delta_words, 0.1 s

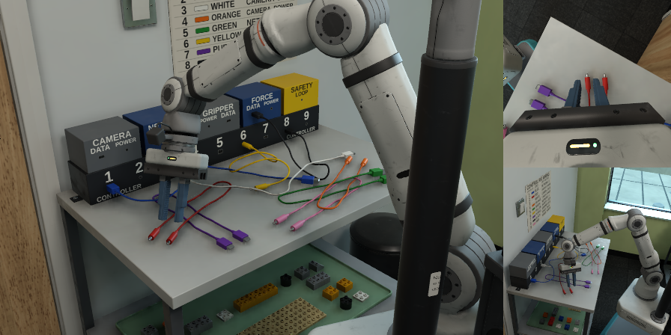R -163 518 926, -13 91 -40, -96 -1 29, 22. Camera 574, -1 42 91, 100 2 0

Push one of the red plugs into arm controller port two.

R right 1 down 4 ccw 1
